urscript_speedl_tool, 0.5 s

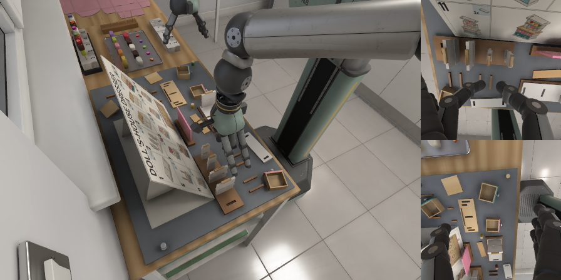R -70 467 800, 0 100 0, 89 0 46, 126, tips 0 -75 145, 23 74 147, 0 74 147, -23 74 147. L 58 535 377, 0 100 -1, -46 1 89, 16, tips 0 17 145, 23 -103 129, 0 -16 146, -23 -96 135. Base. Camera 1471, 4 81 58, 100 -5 0

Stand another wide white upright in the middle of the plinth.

speedl(in_tool([-0.001, 0.000, 0.000, 0.00, 0.00, 0.00]), a=5) # right
rq_move(0) # right
set_thumb([0.000, 0.000, 0.000]) # right
set_index([0.000, 0.000, 0.000]) # right
set_middle([0.000, 0.000, 0.000]) # right
set_ring([0.000, 0.000, 0.000]) # right
speedl(in_tool([0.056, -0.165, 0.009, -0.02, -0.01, 0.00]), a=5) # left
rq_move(223) # left
set_thumb([0.000, 0.000, 0.000]) # left
set_index([0.000, 0.000, 0.000]) # left
set_middle([0.000, 0.000, 0.000]) # left
set_ring([0.000, 0.000, 0.000]) # left
set_base([0.000, 0.000, 0.000])
